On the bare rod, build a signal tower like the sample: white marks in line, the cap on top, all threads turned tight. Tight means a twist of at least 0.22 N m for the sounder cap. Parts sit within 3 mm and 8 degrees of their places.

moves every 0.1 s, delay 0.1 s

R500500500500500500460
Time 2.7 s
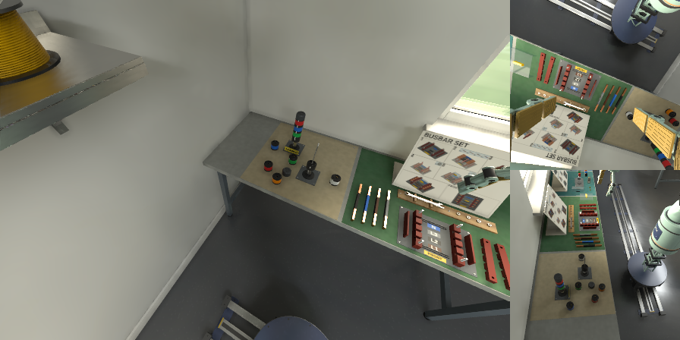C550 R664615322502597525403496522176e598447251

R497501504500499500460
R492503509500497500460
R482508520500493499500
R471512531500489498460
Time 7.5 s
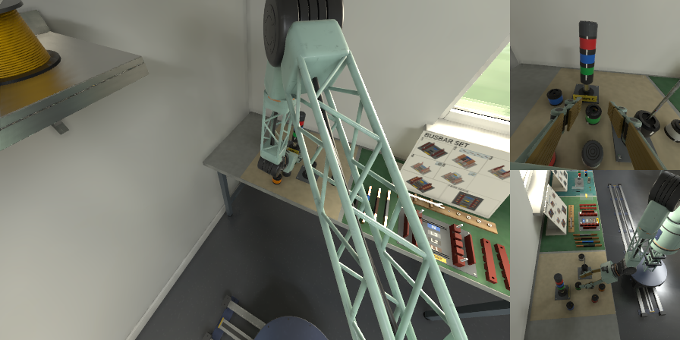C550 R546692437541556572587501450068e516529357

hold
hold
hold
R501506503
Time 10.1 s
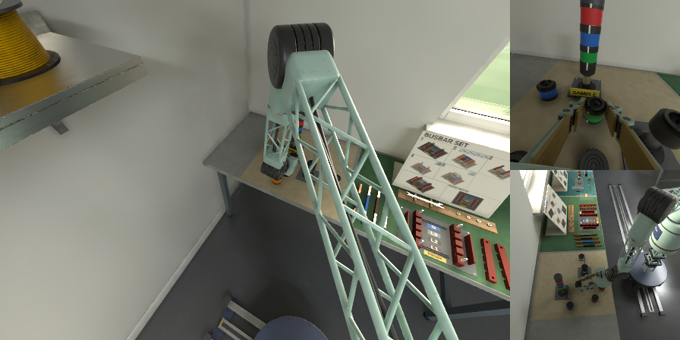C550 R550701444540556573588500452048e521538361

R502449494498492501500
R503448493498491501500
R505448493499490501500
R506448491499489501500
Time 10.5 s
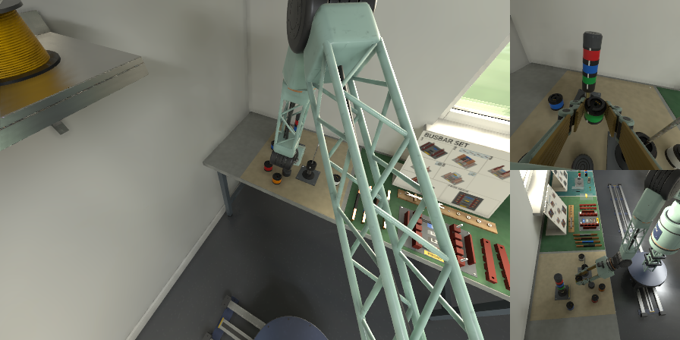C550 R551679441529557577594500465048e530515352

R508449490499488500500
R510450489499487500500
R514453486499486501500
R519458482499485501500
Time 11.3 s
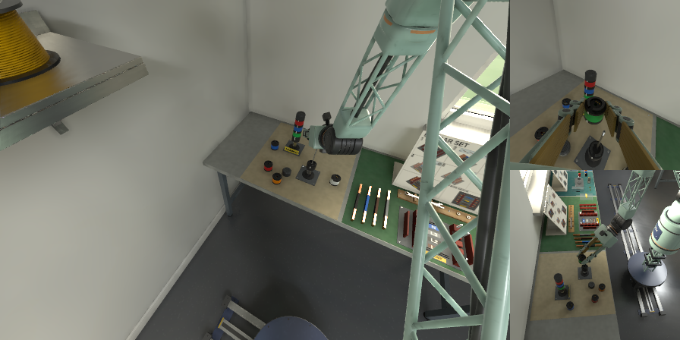C550 R566646425497557582600500504048e564483328

R515498482502492501500
R508502490501495500500
R503502496
hold
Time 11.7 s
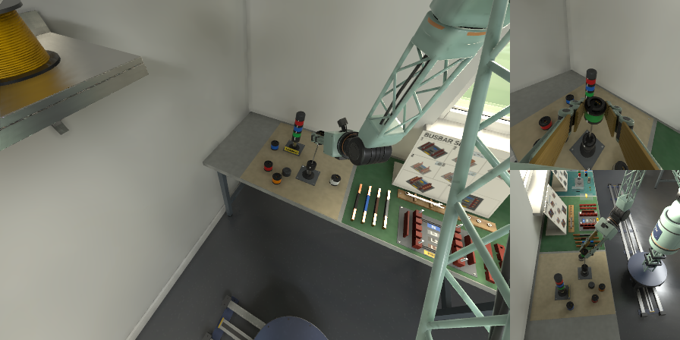C550 R570646419490556583599500512048e573483326

hold
hold
hold
hold
R501502500
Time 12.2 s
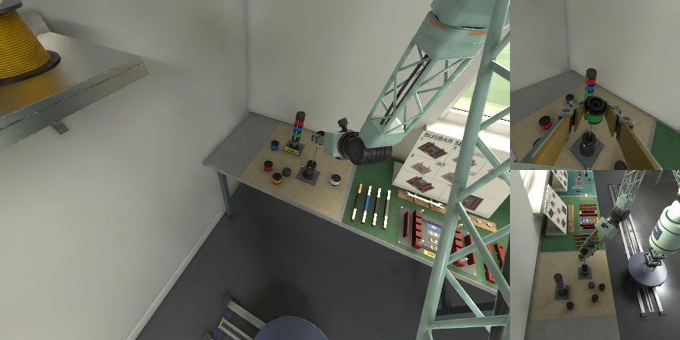C550 R570646419491556582599500511048e573483326

R501505499
R500508499
R500509500
R500510500
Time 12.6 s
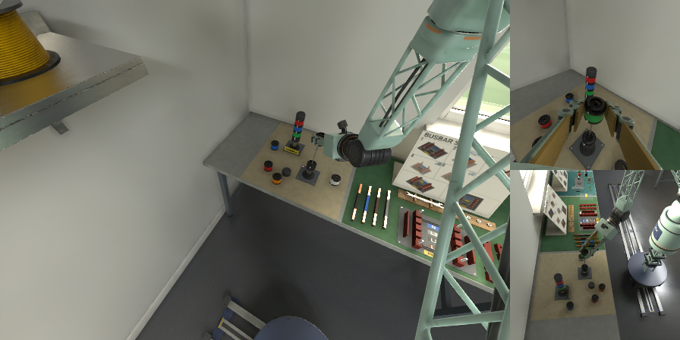C550 R570648419491556582599500511048e574485328

R500513500
R500518500
R501526500
R500535500
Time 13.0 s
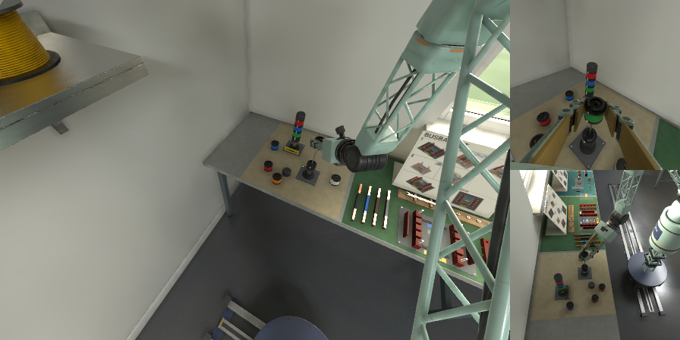C550 R570656419491556582599500511048e575492334

R500544500
R500547500
R500543500
R500533500500500500500
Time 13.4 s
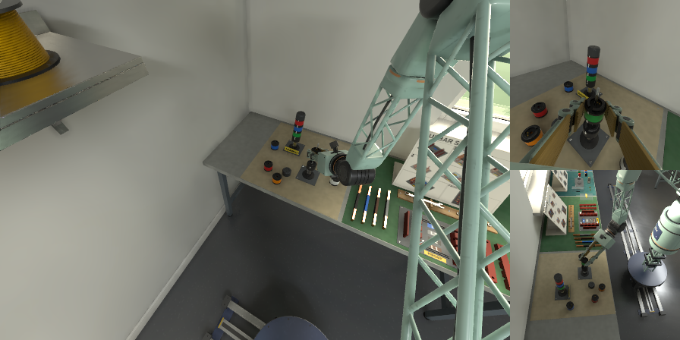C550 R570678419490556583599500511048e578510348

R500524500
R500516499
R500510500
R500505500
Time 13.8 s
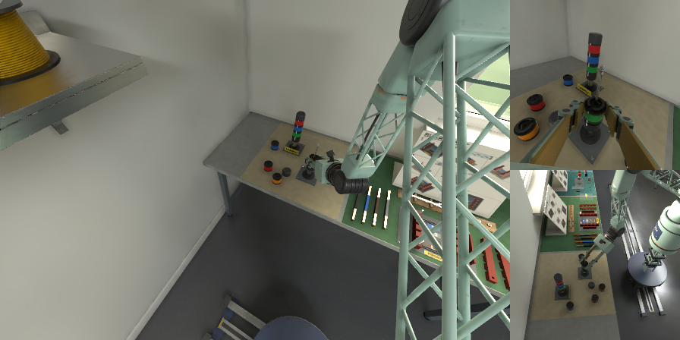C550 R570683419490555583599500512048e579518352

hold
hold
R500501500500500500525
hold
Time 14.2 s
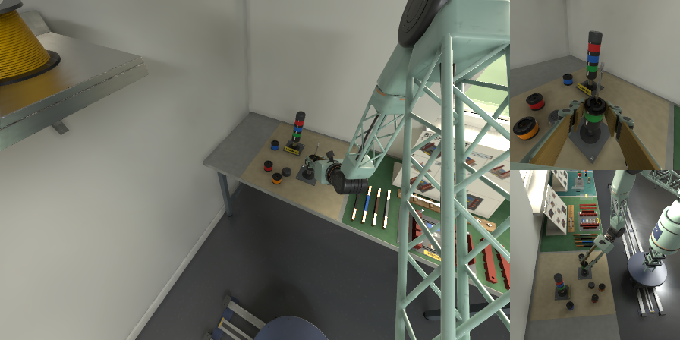C550 R570684419490555583599500512048e579519353

hold
hold
hold
hold
hold
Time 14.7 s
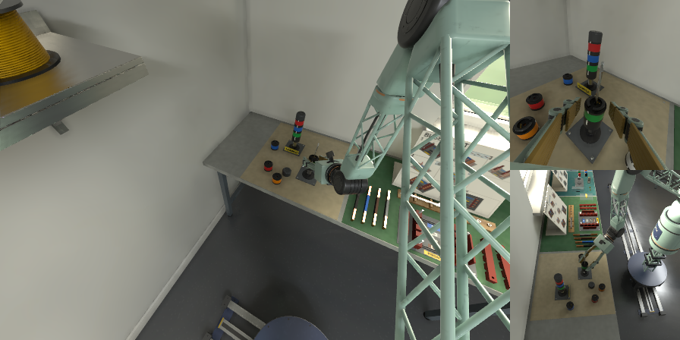C550 R570684419490556583599500512073e579519353

hold
R501499493
R502498485
R502495472500501500500
R500495465500502500500
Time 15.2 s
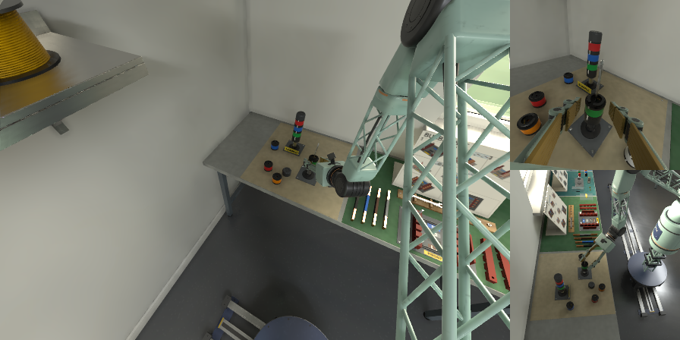C550 R571683412491556582599500511073e580518351

R492499473499508500500
R483505487498514500500
R475507496498516500500
R475504498498517499500
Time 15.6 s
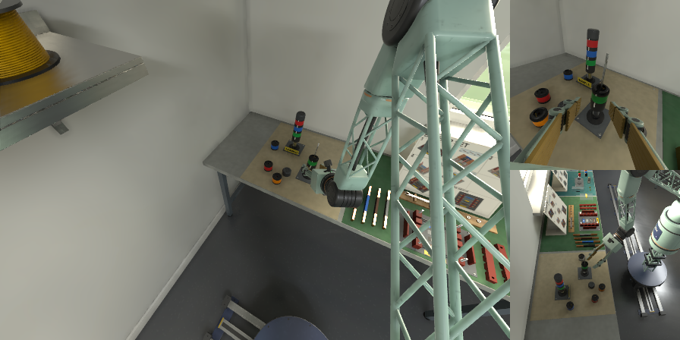C550 R565684404503557582600501495073e565519355

R475504501498517499500
R473503503499518499500
R474503507499518499500
R472502513499518499500
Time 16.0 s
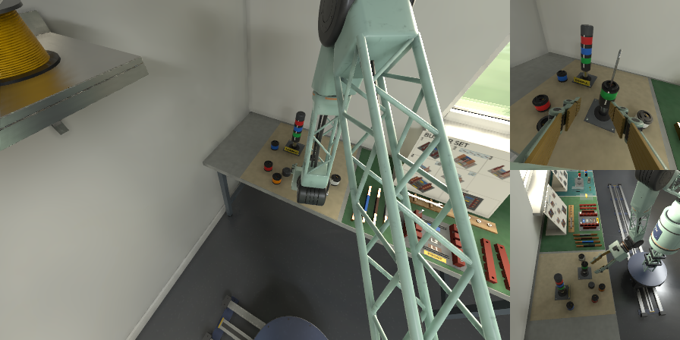C550 R554685405522559578596501472073e534518354

R473502520499519499500
R473502527499519499500
R473503534500517499495
R475504539500516499500
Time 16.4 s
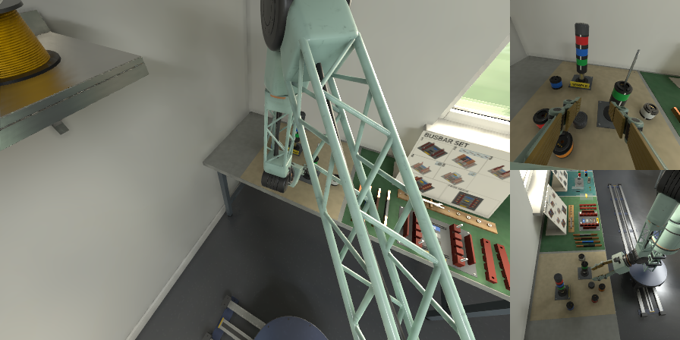C550 R542687419544559568584500446068e511519350

R476505542500515499500
R477504544500514500500
R478505545500512500500
R479505546501511500500
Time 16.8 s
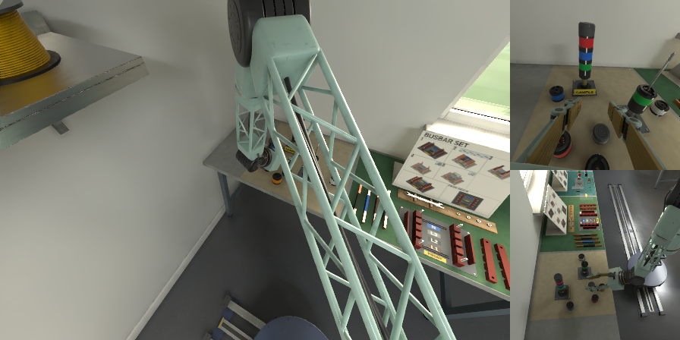C550 R534689435556559558572499431068e499527351

R478505547501511500500
R479504547502511500500
R480505546502511500500
R479505544502510500500
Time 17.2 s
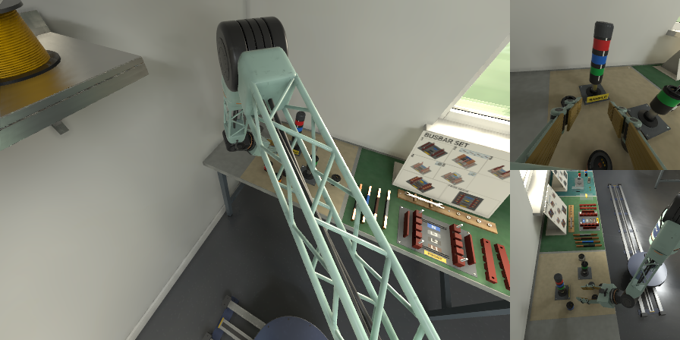C550 R525691454567558546557498418068e493543355

R480504541502509500500
R484504536503508500500
R490504527503506499500
R495504516503504499500
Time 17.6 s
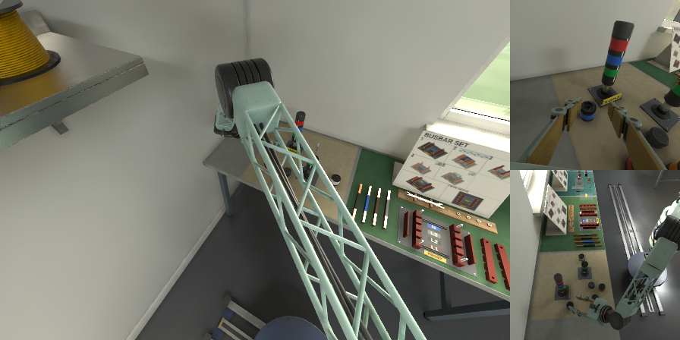C550 R518693469573558535544498410068e489562360

R498503508
R500501504502499500500
R500501501
hold
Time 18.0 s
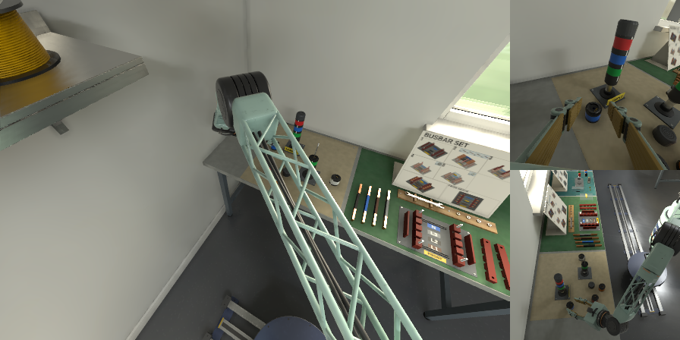C550 R517694471574558534542499409068e489566361

hold
R502505501
R505512503
R510521505
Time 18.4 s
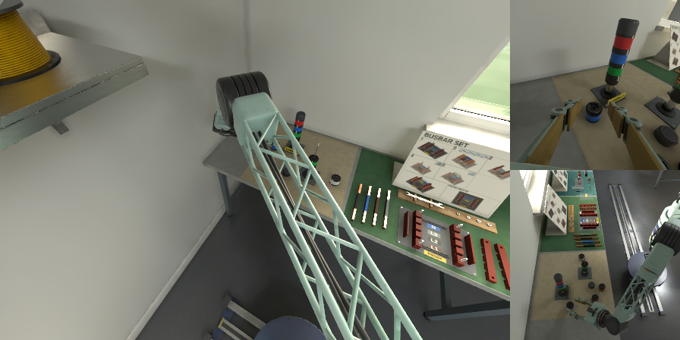C550 R518696472574557535543500410068e489568361

R512525506
R511525505
R509521505
R507514503501499500500
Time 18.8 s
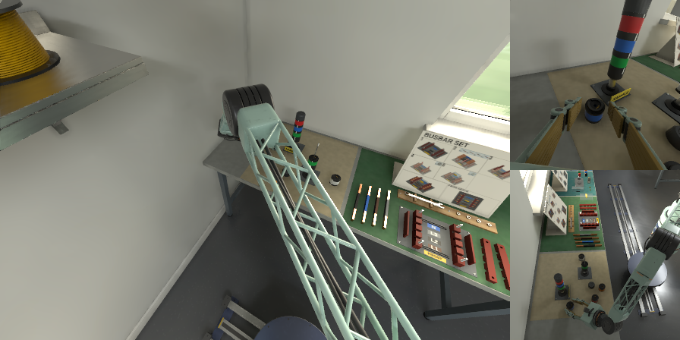C550 R523706474574557534542500409068e492578364

R505509502
hold
hold
R500500500
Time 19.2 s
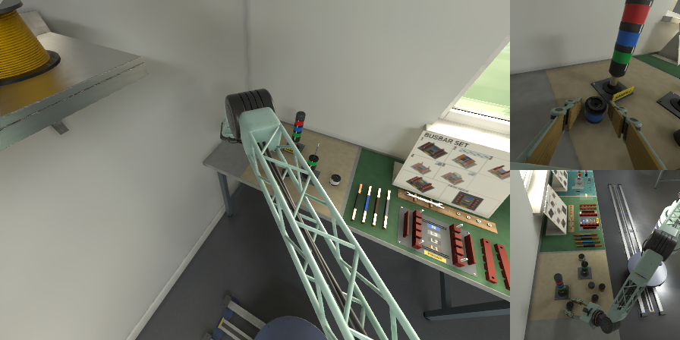C550 R524708475574557535543500410068e492579364

R500500500500500500472
hold
hold
hold
hold
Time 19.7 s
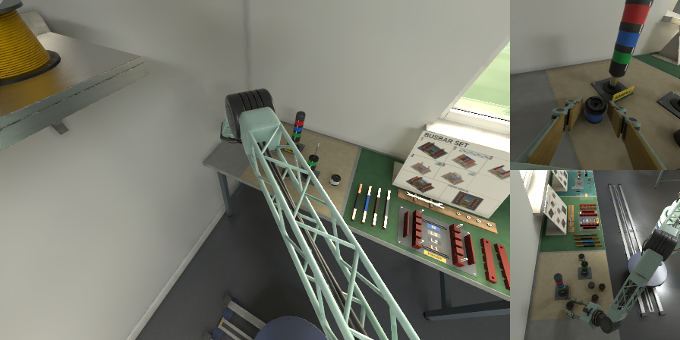C550 R524708475574557535543500410052e492579364

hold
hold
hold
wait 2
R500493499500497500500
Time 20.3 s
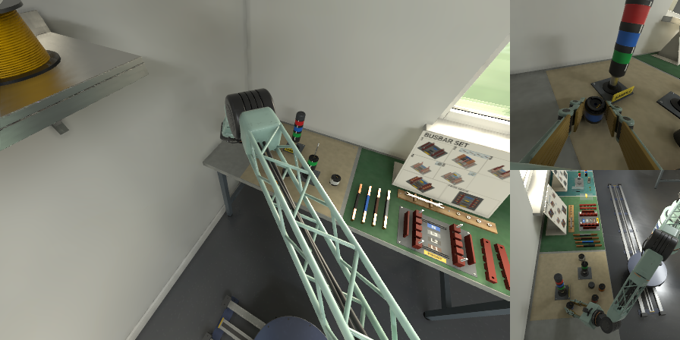C550 R524708475574557535543500410048e492579364

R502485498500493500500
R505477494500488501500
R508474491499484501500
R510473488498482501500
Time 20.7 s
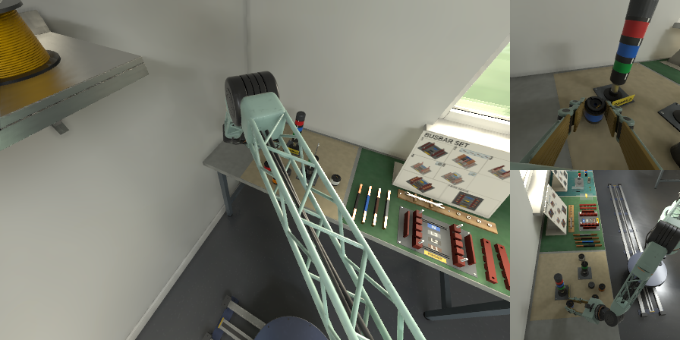C550 R526700472567556549559501419049e495560362

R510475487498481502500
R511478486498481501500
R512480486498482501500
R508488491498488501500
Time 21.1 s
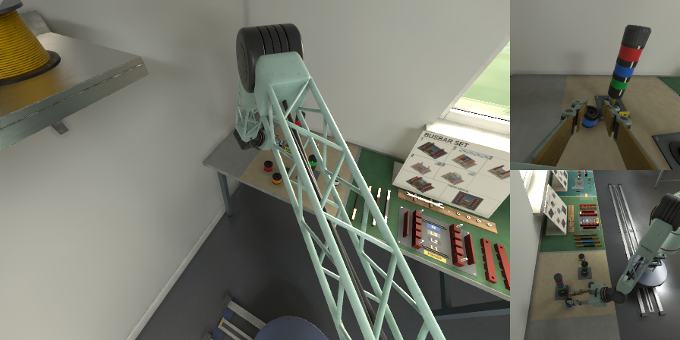C550 R530690466548557566580501441040e506537358

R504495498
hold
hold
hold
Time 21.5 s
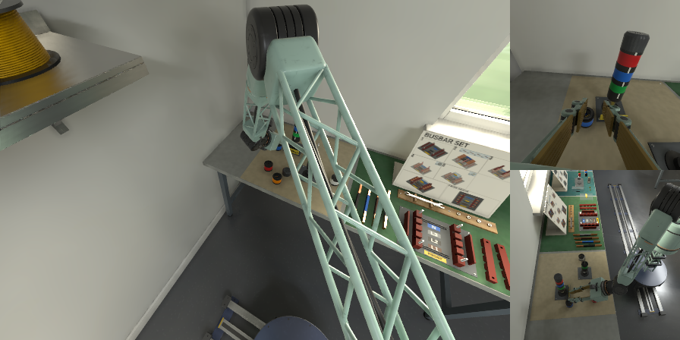C550 R531689466545558567583501444040e508534357

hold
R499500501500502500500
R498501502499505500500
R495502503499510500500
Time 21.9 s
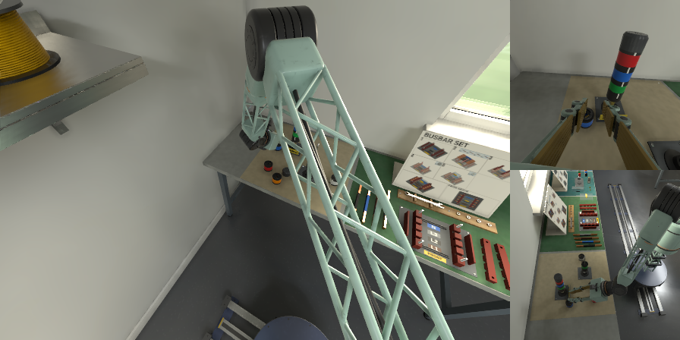C550 R531689466548559565580500441040e507535357

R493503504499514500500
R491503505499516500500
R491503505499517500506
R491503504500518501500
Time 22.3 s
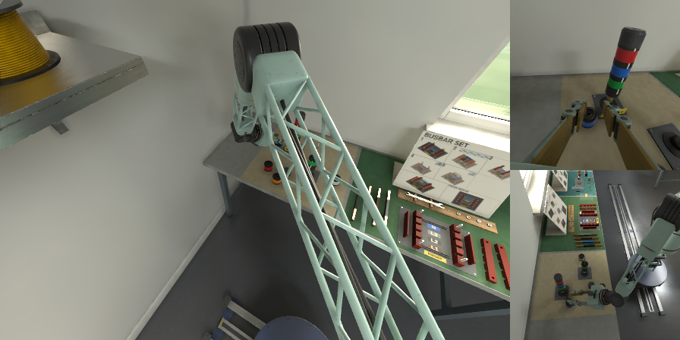C550 R528690468561561551565500424040e499544358

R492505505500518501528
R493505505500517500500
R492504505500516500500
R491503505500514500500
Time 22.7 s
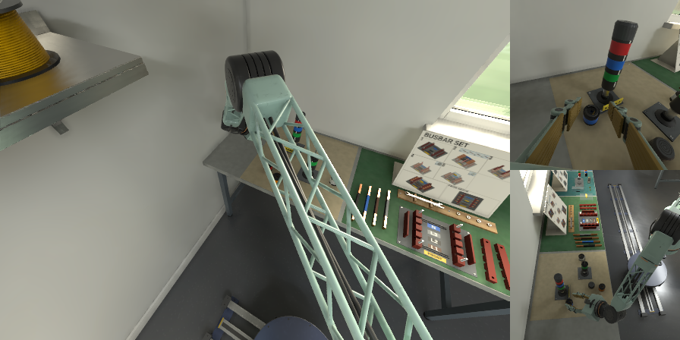C550 R524692470571562533542499409068e494559361

R493503504501512500500
R497504502501508500500
R501505502501504500500
hold
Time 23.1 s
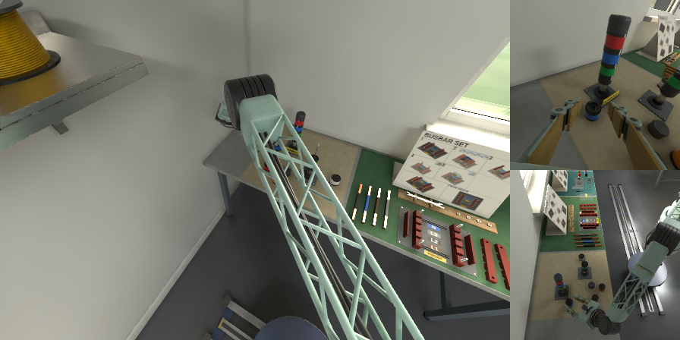C550 R522694471574563522529500404068e493570363

hold
hold
R500500500500500500500
hold
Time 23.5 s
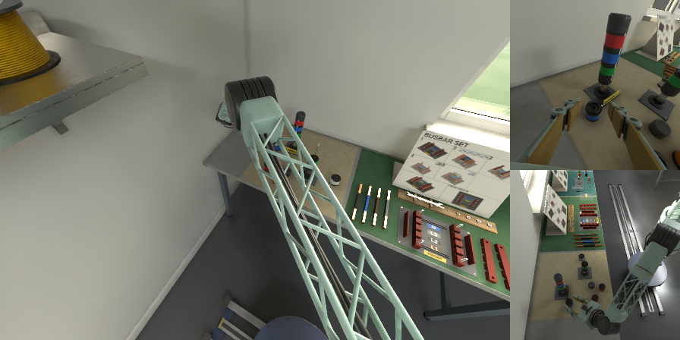C550 R522693471574563522529500404068e493570363

hold
R502505501
R505512502
R510521504500499500500
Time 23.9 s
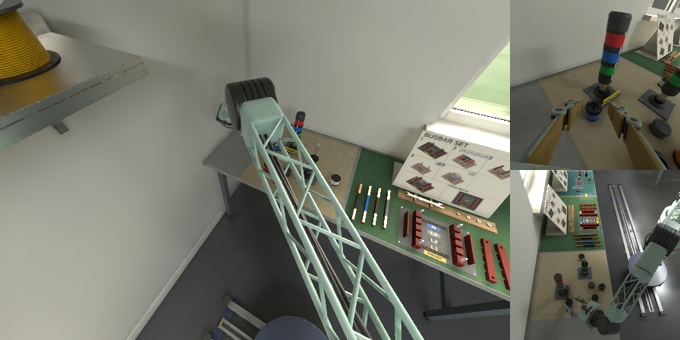C550 R523696472574563522529500404068e494573364

R513525505
R512525504501498500500
R509522503
R506513502
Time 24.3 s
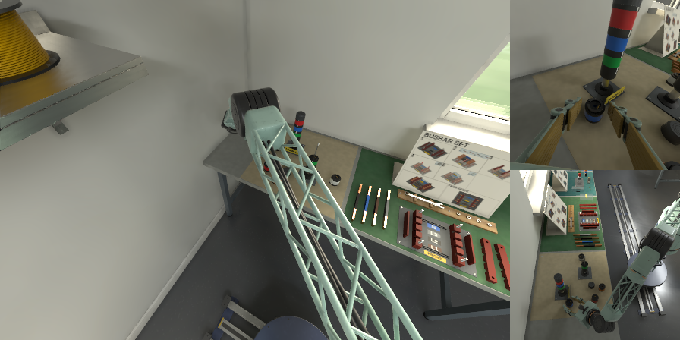C550 R528706473574563523530500405068e496580366

R504508502500499500500
R502504500
hold
hold
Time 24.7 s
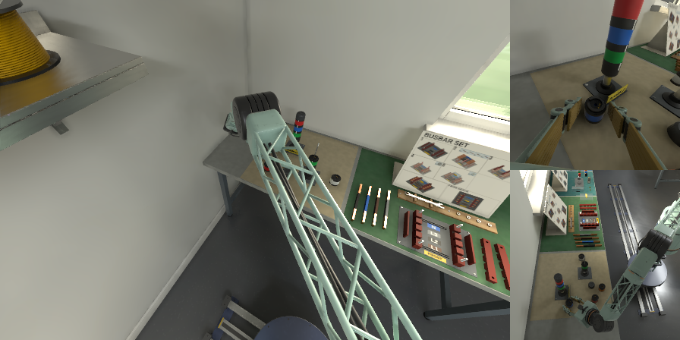C550 R529709474574562524531500405068e497582366

R500499500500500500472
R500500500
hold
hold
